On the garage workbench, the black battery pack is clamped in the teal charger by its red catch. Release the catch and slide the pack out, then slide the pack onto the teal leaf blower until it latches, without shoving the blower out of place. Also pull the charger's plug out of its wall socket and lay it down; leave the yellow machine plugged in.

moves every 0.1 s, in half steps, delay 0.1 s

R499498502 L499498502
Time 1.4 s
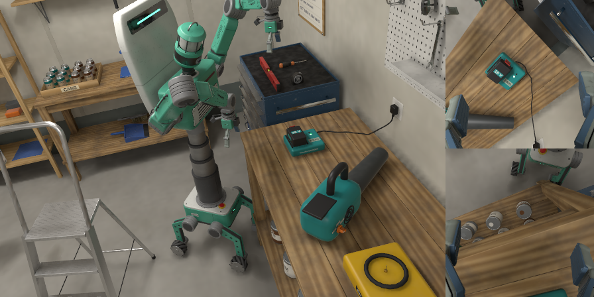C535 R472767642500600500540500592116e436663583 L535676688500600500540500591116e494643759

B500497505
B500488517
B501477532
R494498493 B502466547
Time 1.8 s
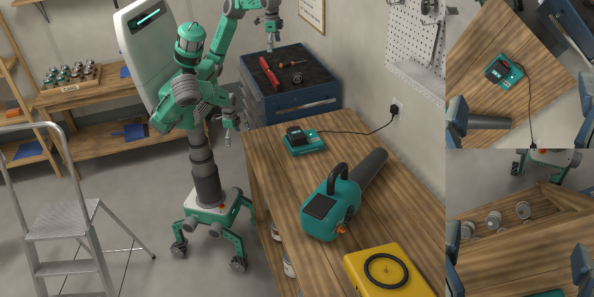C535 R474767642500600500537501593116e438663582 L536676691500600499537501593116e492644759

B503458559
B503452567
B504450570
B504452569
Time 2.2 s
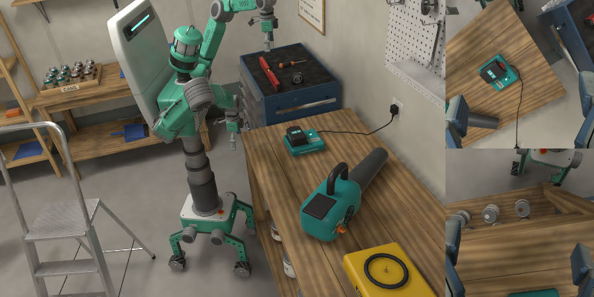C535 R477767634500600500520500598116e452663569 L529676692500600500520500598116e477644753

B504456564
L500498510 B503464554
B502472542
B501483527
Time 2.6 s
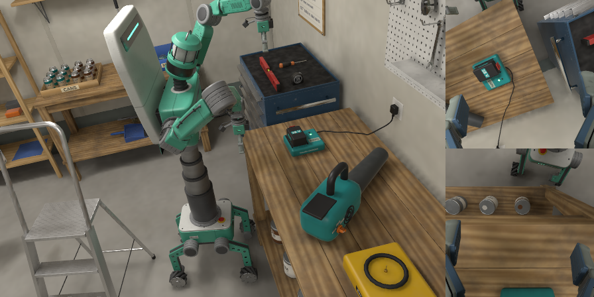C535 R484767628500600501502499600116e472663561 L525676694500600500502500600116e460644746

hold
hold
hold
hold
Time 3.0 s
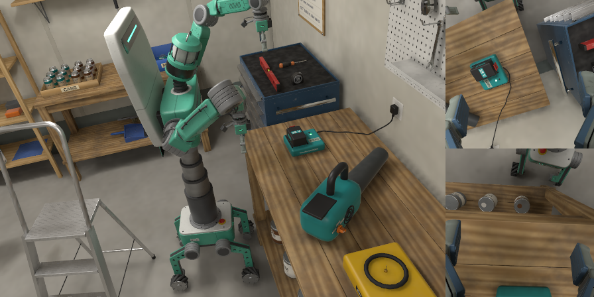C535 R485767629500600500499500600116e477663561 L524676697500600500499500600116e456644746

hold
hold
hold
hold
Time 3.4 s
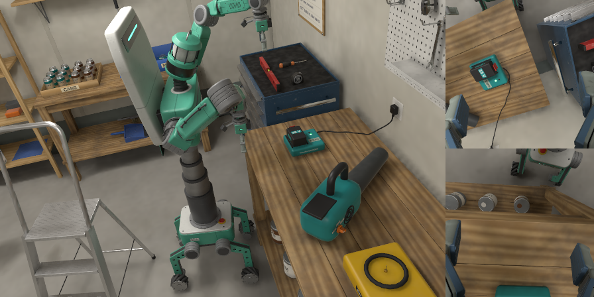C535 R485767628500600500499500600116e476663560 L523676696500600500499500600116e456643744

hold
hold
R507498502500504502497 L498504500499496502500
R521496503503510503487 L501514494495492503500
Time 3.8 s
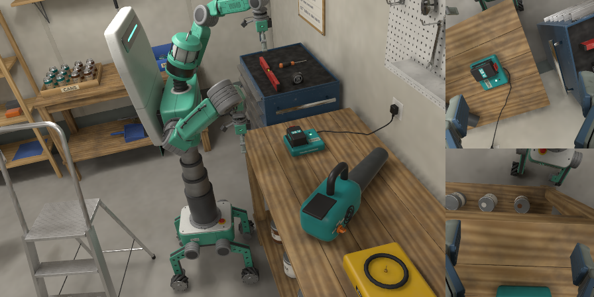C535 R485767628500600500499500600116e476663560 L523676696500600500499500600116e456643744

R542496504505520505500 L507528486489486507500
R559496504506526509481 L510540481486480512496
R569498506509532510500 L513550476483474514500
R576498506509534510489 L514552474481472515494
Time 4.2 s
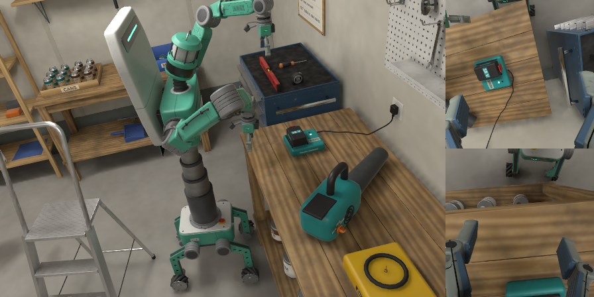C535 R495766629495600505515496599092e479667557 L525683692494599492486507599116e459645745

R576496506509536510500 L512554474481472515500
R576494506509536510489e522530497 L512552474481472515500
R576494506511536510500e521528501 L512552474481470515500
R576496508511534510489 L512554474481472515496
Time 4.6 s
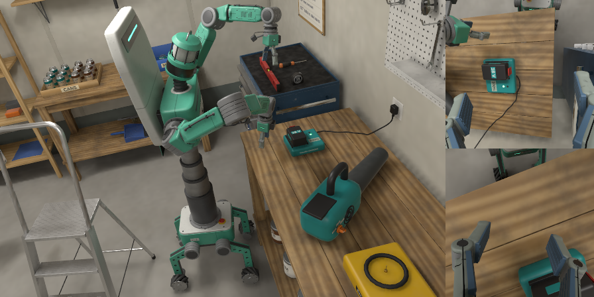C535 R512766630489598514541492591070e483674555 L529695686486596476464518592110e465649746

R578496508509536510500 L512554474481472515500
R578496506509536510489 L514552474481472515500e533530519
R576496506508534508500 L514552474481472515500
R576496508508536508489 L512554474479472515496
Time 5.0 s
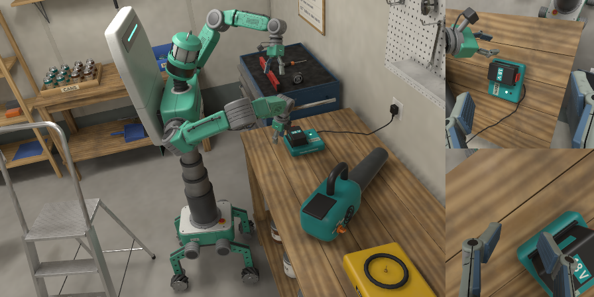C535 R527766631485596523561491578047e488680556 L532706681482591462446524581106e470654750

R576496508509536510500 L512552474481470515500
R576494506511536510489 L514552474481470513500
R578496506511534510500 L514552474481472513500
R578496506511534510489 L512552474481472515496
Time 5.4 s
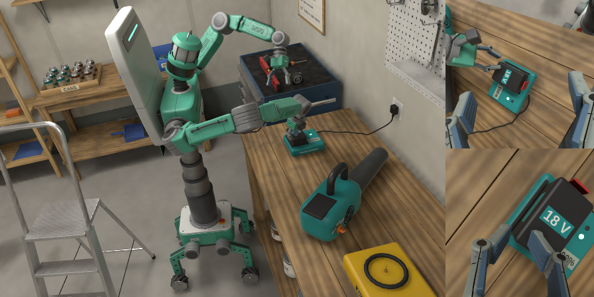C535 R544765633485593533581492559024e493688559 L536718675482582445427527563102e476659753

R576496508509536510500e529554526 L514552474481472515500
R576494508508536508494e529560526 L514552474481472515500
R572496507508534508500e527562528 L514552474481472515500
R565496505508530508495e523552536 L514552474481470515496
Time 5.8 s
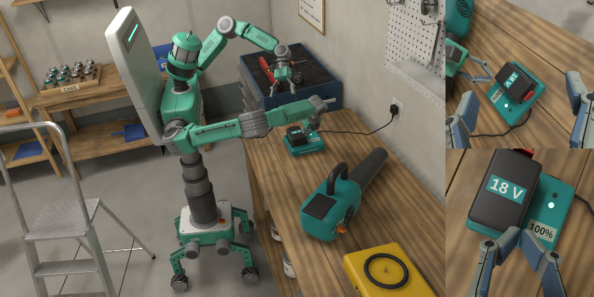C535 R564765634488589544594497533004e499698564 L540732669487570430412524540098e481666756

R546496503506522507500e517536535 L514552474481470515500
R528496504503514503500 L512552474481472515500
R511494502502508500500 L514550474481472513500
L514552474481470513496
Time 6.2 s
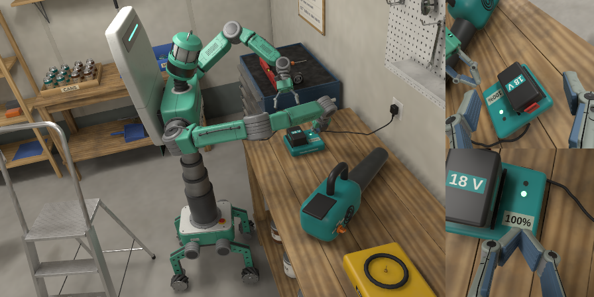C535 R573765635490587549598501518000e502705569 L544744663496559419403517517094e487675759

L514552474481470515500
R496498501 L514552474481472515500
L515550476481474515500
L513544478484476512500
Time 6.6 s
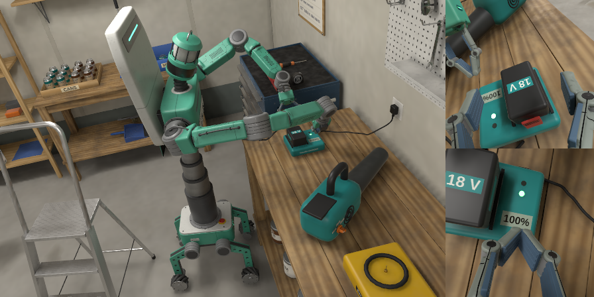C535 R573765635491587549598500517000e502705569 L547756657508547412400507494090e494689763

L509530485488482509500
L504516491493488504497
L499506496496494501500
hold
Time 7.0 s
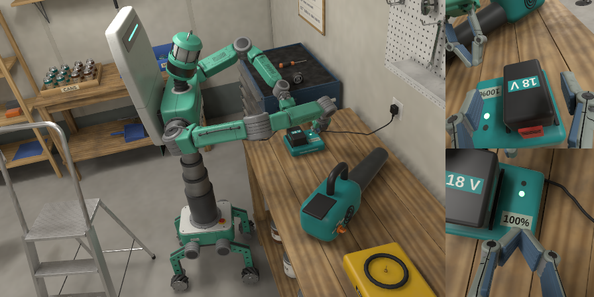C535 R573765635491587549598500518000e502705569 L550762654516541410401500483090e497701765

L498496500
hold
hold
hold
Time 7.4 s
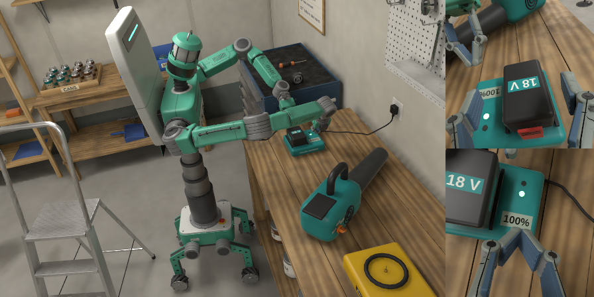C535 R573765635491587549598500518000e502705569 L550762654516541410402500482088e497702766

hold
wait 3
R494494499 L496494499
hold
R496494499
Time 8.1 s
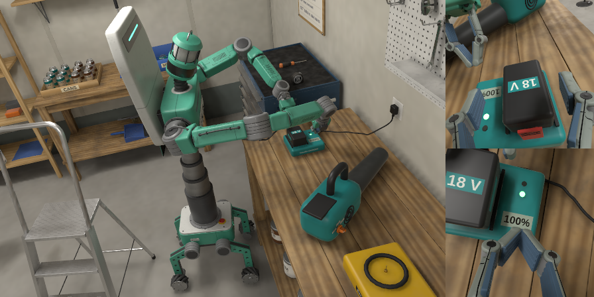C535 R573765635491587549598500518000e502705569 L549762654516541410402500482087e497702766

hold
hold
R496506501 L498504492
R496516501 L499514486
R496532501 L500528475
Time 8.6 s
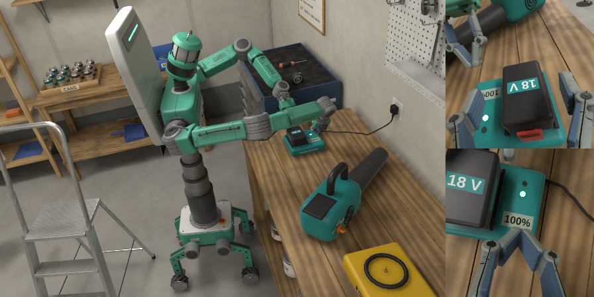C535 R573766635491587549598500518000e502705569 L549763653516541410402500482087e497702765

R496544501 L505536468500500500497
R496548501 L503536462
R498544500 L503530460
R496534501 L503518462500500500500
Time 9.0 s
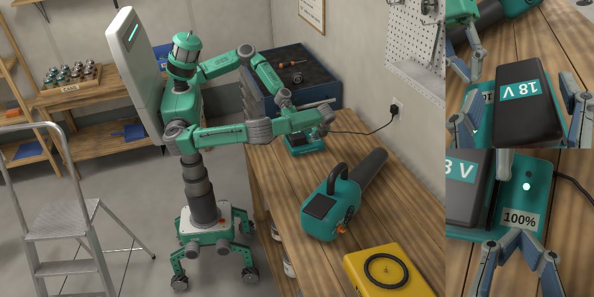C535 R573775635491587549598500518000e503710569 L550770645516541410402500483087e501709759

R496524501 L504508466
R496518501 L503502470
R498518500 L503500477
R498522500 L504498483
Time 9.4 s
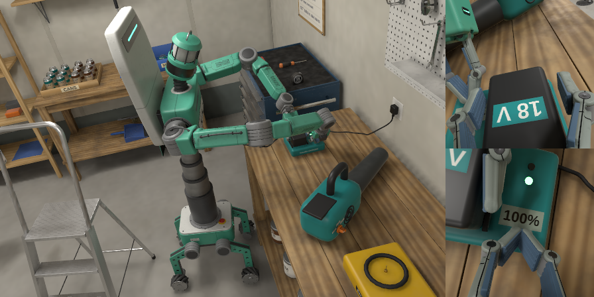C535 R573779635492586550598499518000e504713569 L551773638516541410402500483084e503712752

R498526500 L504500485
L504500485
L503500487
hold
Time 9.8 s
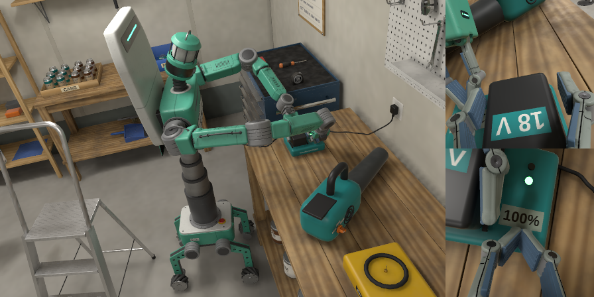C535 R573779635492586550598499518000e504713569 L552773636516541410402500482084e504712749

L502498491500500500460
L502498491500500500460
L500498492500502500460
hold
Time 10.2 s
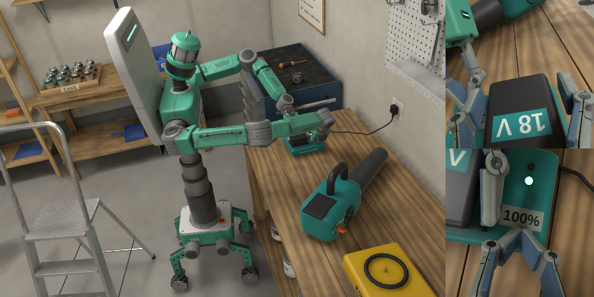C535 R573779635492587550598499518000e504714569 L552773636517541410402500482084e504713749

hold
L498500490498502500460
L498498490498502500490
L498498490498502500490
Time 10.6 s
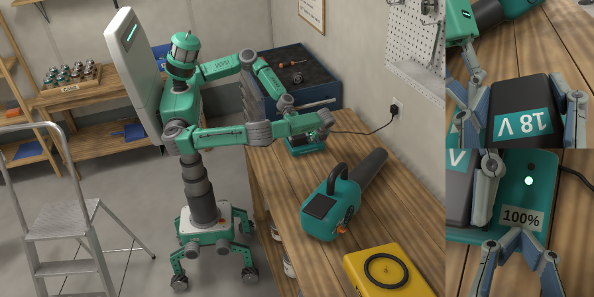C535 R573779635492586550598499518000e504714569 L552773636517541410402500482069e504712749

L498498490498502500490
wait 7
R497528503 L498496492
R497530503 L499492494
R497532503 L497486495
L497480497
R496534501 L497476497
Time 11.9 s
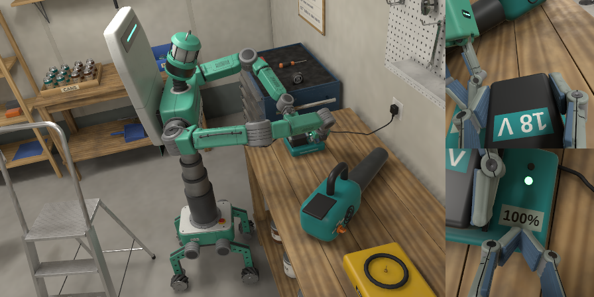C535 R573779635492586550598499518000e504714569 L552773636517541410402500481069e504712749

L497472497
hold
hold
L502496501
